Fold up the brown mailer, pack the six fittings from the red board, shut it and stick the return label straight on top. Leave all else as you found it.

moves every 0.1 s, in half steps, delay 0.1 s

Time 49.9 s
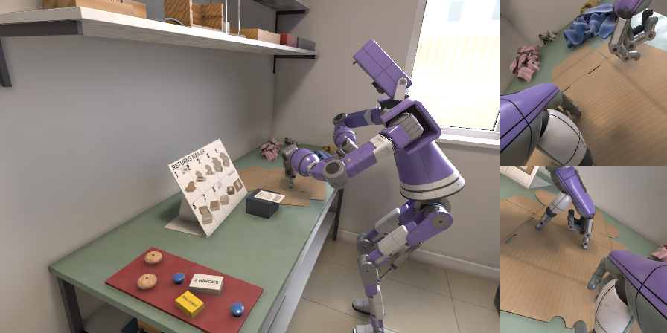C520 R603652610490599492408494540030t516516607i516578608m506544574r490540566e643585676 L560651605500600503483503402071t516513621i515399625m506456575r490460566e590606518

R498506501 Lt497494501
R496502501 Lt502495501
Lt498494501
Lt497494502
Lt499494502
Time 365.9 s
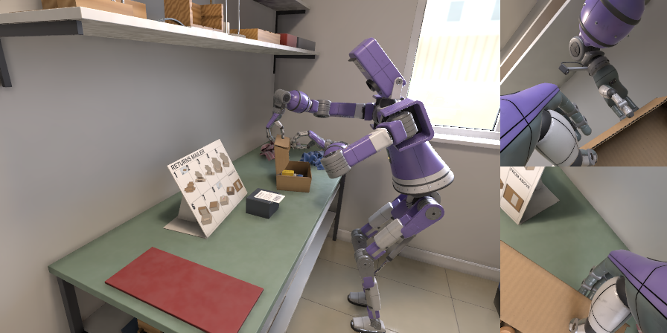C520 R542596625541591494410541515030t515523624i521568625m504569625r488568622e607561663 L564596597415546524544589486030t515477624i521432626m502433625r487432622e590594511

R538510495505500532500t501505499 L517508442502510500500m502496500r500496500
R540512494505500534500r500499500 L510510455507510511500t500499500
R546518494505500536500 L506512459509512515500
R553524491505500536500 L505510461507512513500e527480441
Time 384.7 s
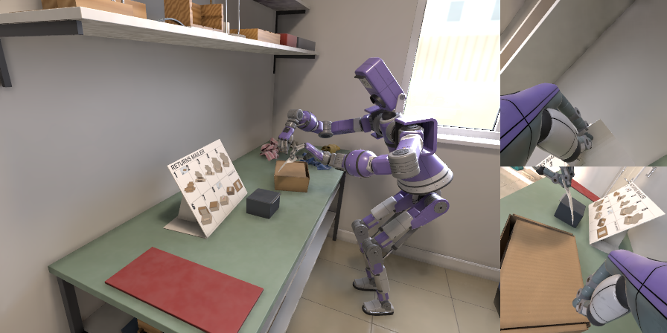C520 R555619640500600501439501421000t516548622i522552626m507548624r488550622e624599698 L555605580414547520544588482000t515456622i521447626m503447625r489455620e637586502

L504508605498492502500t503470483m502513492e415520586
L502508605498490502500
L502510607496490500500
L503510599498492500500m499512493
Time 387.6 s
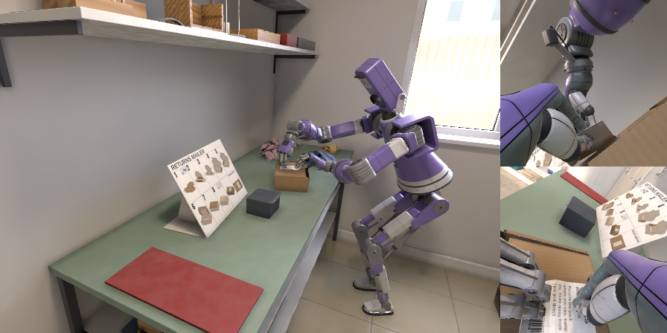C520 R552631613500600500439500421000t516548622i522551626m507548624r488550622e618603680 L569629611412546510544588485000t515456622i521447626m506447625r489455620e620607530

hold
hold
hold
Lt502477489i498521490m496509495
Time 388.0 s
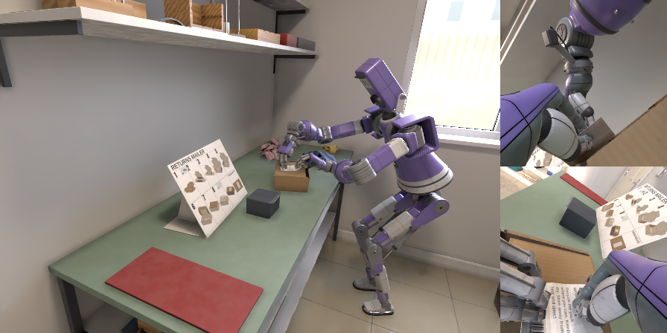C520 R552631612500600500439499421000t516548622i522551626m507548624r488550622e618604680 L569630611412546510545588485000t517456623i521447626m509448624r488455620e620607530

Lt500492497i499507497m498503498r500501500
Lt500501500i500499500m501500500r500499500
Lt500501500i500499500m503499500r500499500
Lt500502500i500499500m502498500r500498499
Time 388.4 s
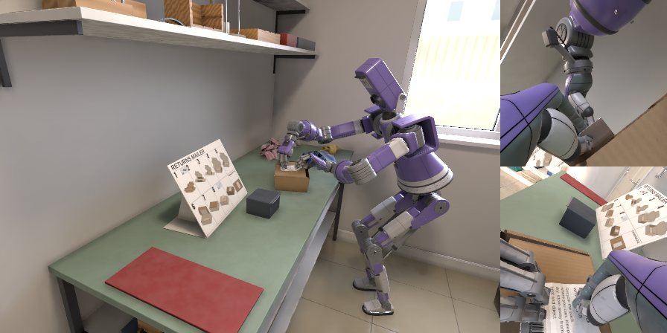C520 R552631612499600500439499421000t516548622i522551626m507548624r488550622e618604680 L569630611412547510545588485000t517457623i521445626m508447625r488453621e620607530

Lt500502500i500498500m501498500r500498500
Lt499507500i500493499m500494500r500492500
Lt498511501i500492500m499493500r500486501
L498500500t497512502i500494500m497495501
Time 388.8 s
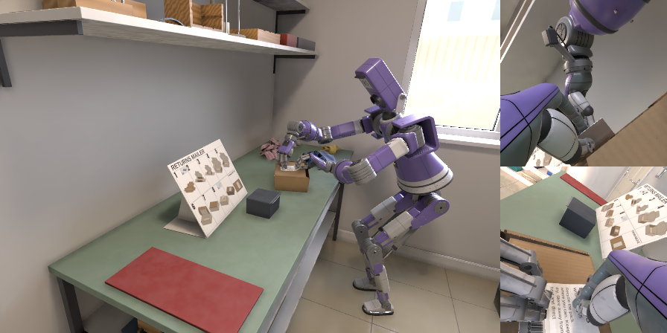C520 R552631612499600500439499421000t516548622i522551626m507548624r488550622e618604680 L569630611412547510545588485004t517461623i521442625m509442625r488448620e620607530

Lt496511501m496498500r500492501
Lt496510501m497499500
L500498498
L504494496498500500500t496510502
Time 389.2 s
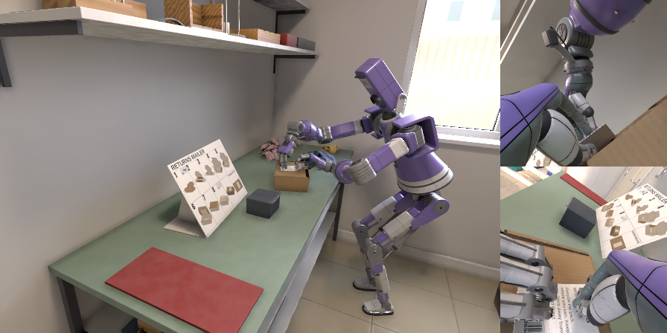C520 R552631612499600500439499421000t516548622i522551626m507548624r488550622e618604680 L569629611412546510545588485014t517467623i521438626m505438625r488438621e620607530

L510494497t495509502
L515498495m499500500
L516500496t495505501
L518500496t495504500
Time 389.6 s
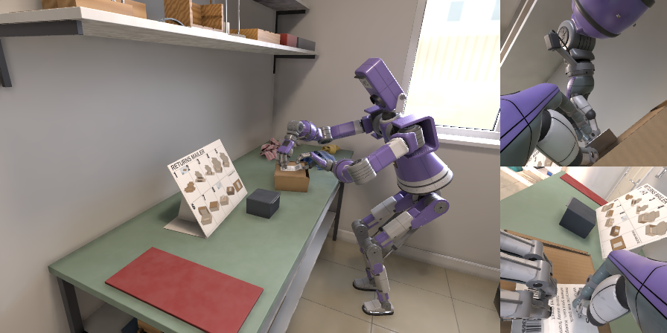C520 R552631612500600499439499421000t516548622i522551626m507548624r488550622e618604680 L570628611412546510544588484019t515472625i521438626m504438625r488438621e620607529

L526502497t496503500
L530502497t497501500
L516502498t499500500
Lt501500500
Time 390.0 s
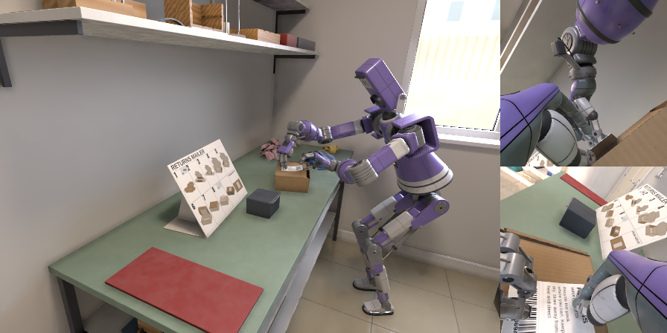C520 R552631612499600499439499421000t516548622i522551626m507548624r488550622e618604680 L576628610412547510545588484020t511473625i521438626m504438625r488438621e622608528

Lt502499500
L498500500t503498500
L499500494t503495500i500504500m500502501r500502500
L497492464502500496500t502492500i500506500m500504501r500504500
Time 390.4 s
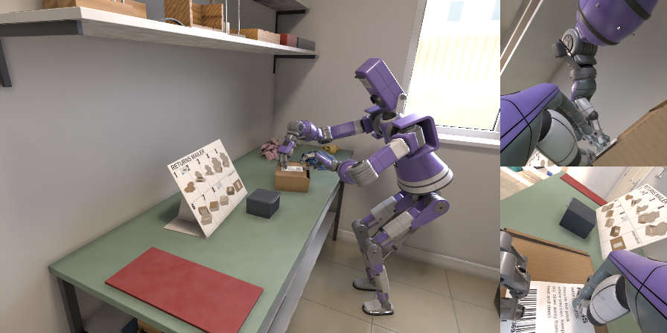C520 R552631612499600499439499421000t516548622i522551626m507548624r488550622e618604680 L576628610412547510545588484019t513472625i521438626m504438625r488438621e622608528

L493486431503500490500i500507499m500505500r500505500e527462432
L480490414506500482500t501493499i500507499m500506499r500505500e536446415
L468500413508500475500t500494500i500506500m500506500r500505500e546446418
L470518433508500479500t500494500m500505500r500505500e540466442
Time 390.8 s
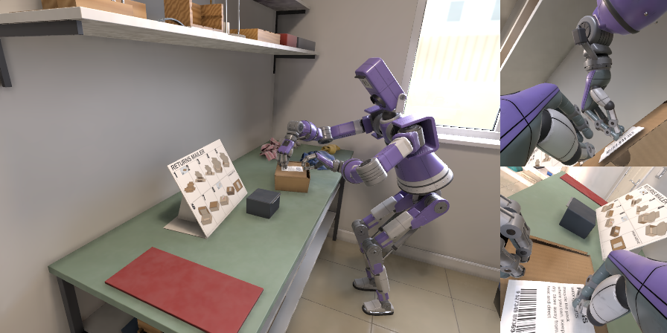C520 R552631612499600499439499421000t516548622i522551626m507548624r488550622e618604680 L574626595417554511553584487003t515463625i521446625m504444625r488443621e629599512

L476534454506500484500t500495500m500505500r500505500
L488540479t500494498i499505498m500503499
L495532493t502482493i498511496m501505498
L498524500t504472485i498520491m501509495
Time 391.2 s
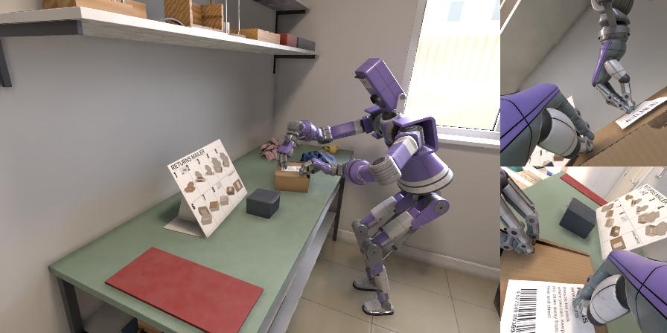C520 R552631612499600499439499421000t516548622i522551626m507548624r488550622e618604680 L571632587422561514560579490000t515455623i521447626m504449625r488449622e633598507

Lt505467480i497527487m501512494
Lt506470481i498528486
Lt505473483m501511494r500504500
R497516508 Lt505477487i497523489m500509495
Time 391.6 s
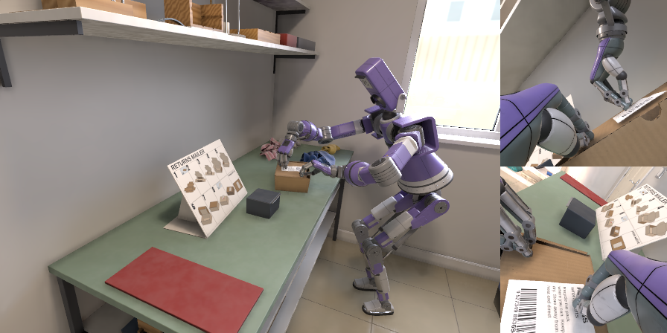C520 R552631612499600499439499421000t516548622i522551626m507548624r488550622e618604680 L571633587422561514560579490000t514450621i522448626m504449625r488449622e633598508

R496510520502504498500 Lt504482491i497519492m500508496
R497504530502506498500 Lt503487494i498516494m499506497
R516506524502506498500 Lt503492497i498513495m501505498r501503498
R538506506 Lt502498499i496508497m500503499r500502499
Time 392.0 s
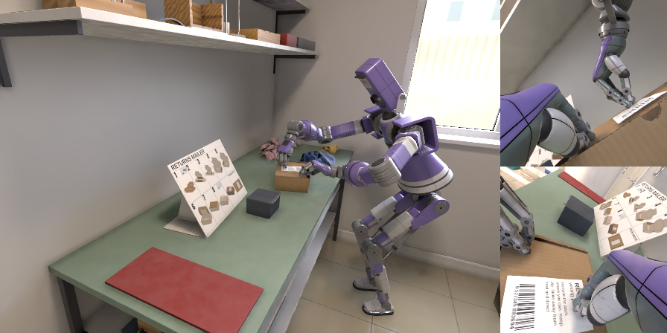C520 R552631616500600500437500423000t516548621i522551626m507548624r488550622e619604683 L570633587422561514560580489000t514450621i525451625m504449625r488452622e633598508

R551508495 Lt501501500i496504498m500502499
R553508491 Li497505498m500503499r500499500
R553506491 Lr500501500
R553506491
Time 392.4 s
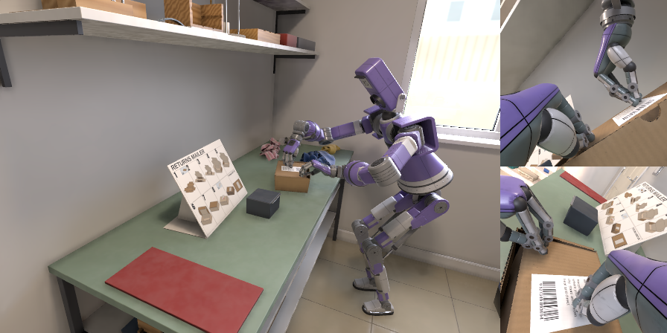C520 R561631615499600500436500423000t516548621i522551626m507548624r488550622e622607686 L570633588422561514560579490000t513450621i522450625m504448626r488453621e633598508

R550506485 Lt503500501i499506498r500500501
R538506478 Lr500501500
R517506465
R494506459
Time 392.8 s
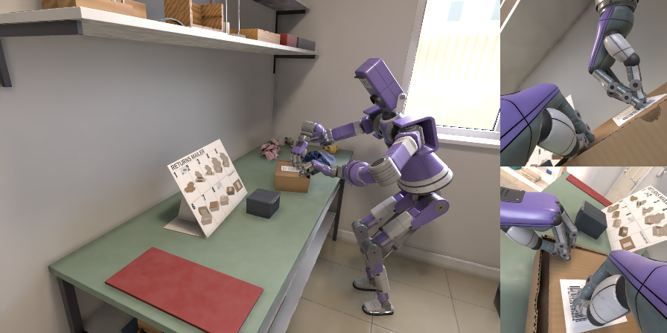C520 R571631611500600500436500423000t516548622i522551626m507548624r488550622e623610687 L570633588422561514560579490000t513450622i522449626m503448626r487453622e633598508

R470504473
R454504496
R445504509
R445504511
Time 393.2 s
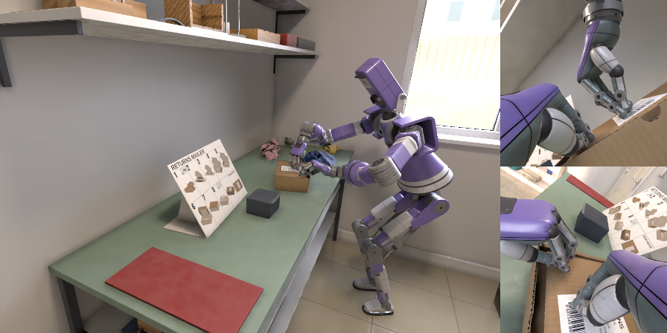C520 R565631607500600500436500423000t516548621i522551626m507548624r488550622e620608681 L570633588422561514560579490000t513450622i522449626m503448626r487453622e633598508

R443504511
R443504511
R445504511
R447506511
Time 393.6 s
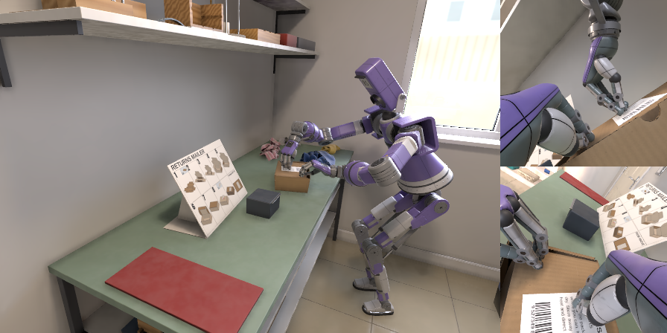C520 R553631608501600500436500423000t516548621i522551626m507548624r488550622e617604676 L570633588422561514560579490000t513450622i522449626m503448626r487453622e633598508

R465506507
hold
hold
hold
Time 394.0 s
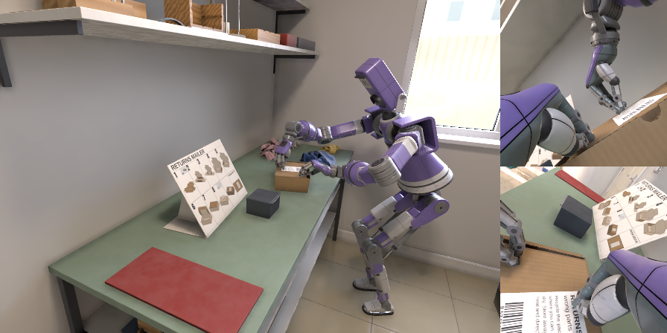C520 R548631609500600500436500423000t516548621i522551626m507548624r488550622e616602674 L570633588422561514560579490000t513450622i522449626m503448626r487453622e633598508

R501478512t504525485i497480490m498493496r500503500 L497476486t503503501i499504499m501501499r500499500
R508450525500504500500t501505496i498496497m498505500r499511501 L495444469t502514503i500493501m500492500r500493501
R522444546500510500500t500480503i500515500m498520502r500517501 L495428443t502525503i500481501m500484501r499478501
R536460568500516500500t500470504i500519500m500526503r500518500 L499438422t502529502i500479500m500482500r499478500
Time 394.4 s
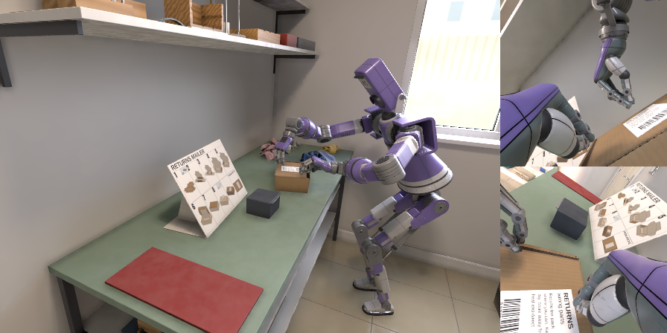C520 R550623614500600500433500425000t515548620i521555626m505552623r487560623e617600680 L570624581422561513561579489004t514461624i522444627m504441626r487445623e638592501

R541470578500518500500t500471504i500515500m499521502r501511499 L499444409i499482498m500486499r501484500
R542474582500518500500i499511500m499510500r500509499 L496450411m500491499r501490499
R542476582500518498500e537496576 L497468443
R544476583500518498500r500503500
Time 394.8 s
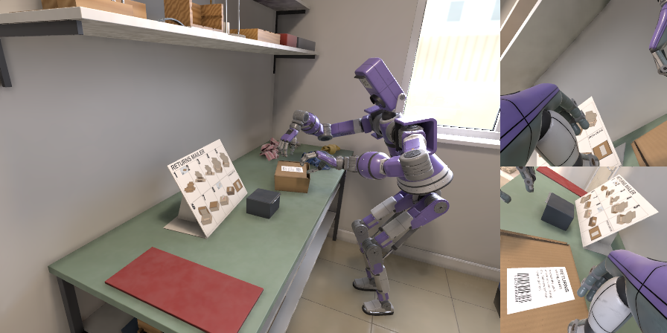C520 R559617631499600500424499435039t515520624i521573626m504574625r488574622e624601695 L569614564422561513560579489040t515481624i521426625m504426625r488427622e655584490

R542476584500518498500
R540476582500516498500
R542474582502518498500
R541476576500516500500
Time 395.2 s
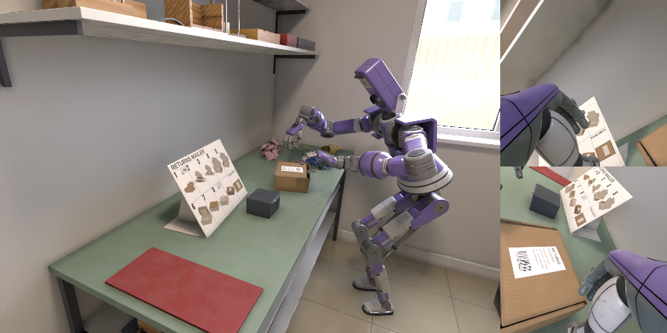C520 R568612649500600500416500446040t515519624i521574626m504574625r488575622e633599709 L569614564422561513560579489041t515481624i521426625m504425625r487426622e655584490

R525486549500510500500 L500500500
hold
hold
hold
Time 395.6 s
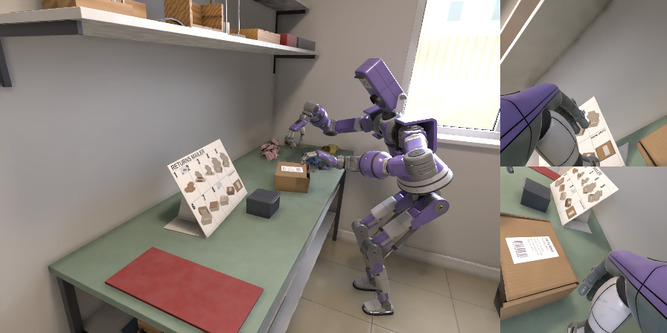C520 R571610655499600500414500449040t515519624i521574626m504574625r488575622e637599714 L569614564422561513560579489041t515481624i521426625m504425625r487425622e655584490

hold
hold
R500500500
hold
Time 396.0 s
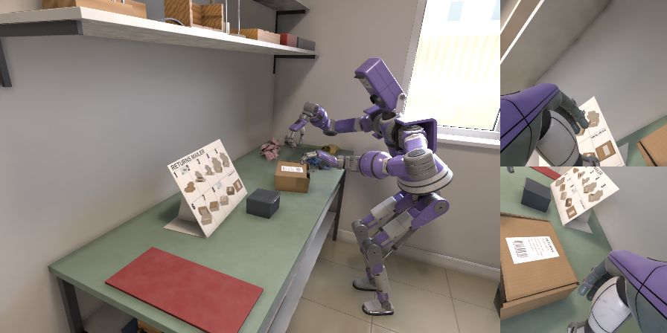C520 R571610655500600500414500449040t515519624i521574626m504574625r488575622e637599714 L569614564422561513560579489041t515481624i521426625m504425625r487425622e655584490

hold
hold
hold
hold
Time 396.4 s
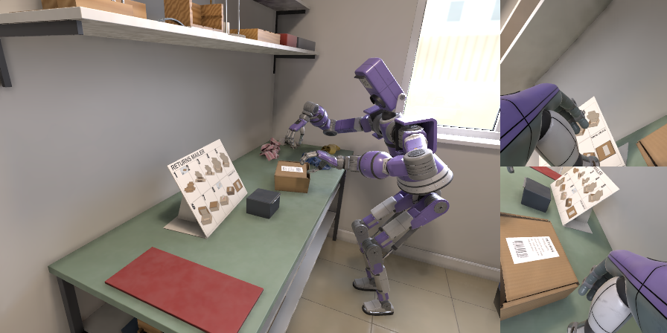C520 R571610655500600500414500449040t515519624i521574626m504574625r488575622e637599714 L569614564422561513560579489041t515481624i521426625m504425625r487425622e655584490

hold
hold
hold
hold
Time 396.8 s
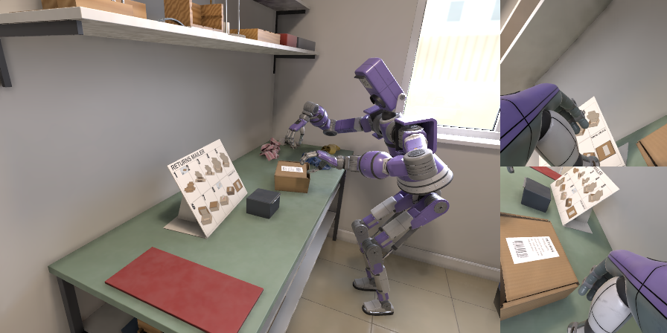C520 R571610655500600500414500449040t515519624i521574626m504574625r488575622e637599714 L569614564422561513560579489041t515481624i521426625m504425625r487425622e655584490

done
